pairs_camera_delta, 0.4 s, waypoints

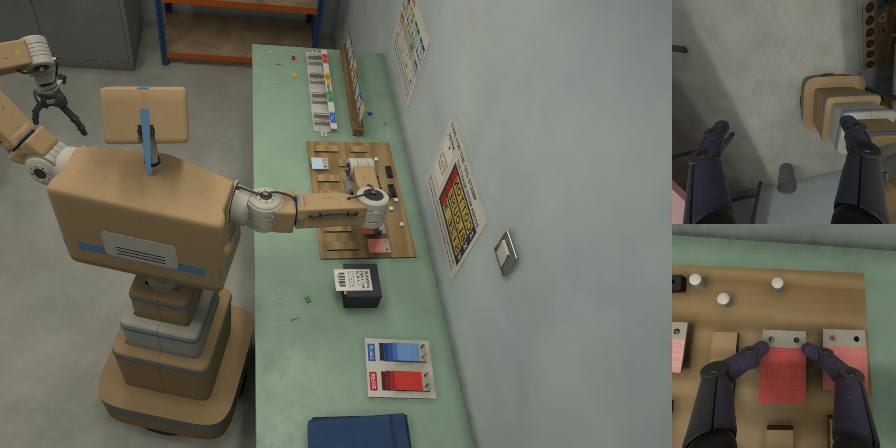R 145 2 1923, 37 52 77, 12 80 -59, 37, tips 0 -25 146, 0 28 147. L -844 -298 1709, -15 60 79, 98 22 2, 126, tips 0 75 146, 0 -74 147. Base. Camera 1528, 15 -60 -79

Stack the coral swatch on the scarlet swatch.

R: position x=+4 y=-7 z=-9 rotation rx=+0.0 ry=+0.1 rz=+0.6 grip=-15 thumb thumb_x=+0 thumb_y=+29 thumb_z=-13 index index_x=+0 index_y=-41 index_z=-20 | L: position x=+0 y=+0 z=+0 rotation rx=+0.1 ry=+0.0 rz=+0.0 | base forward=-1 left=+0 turn_left=+0.0
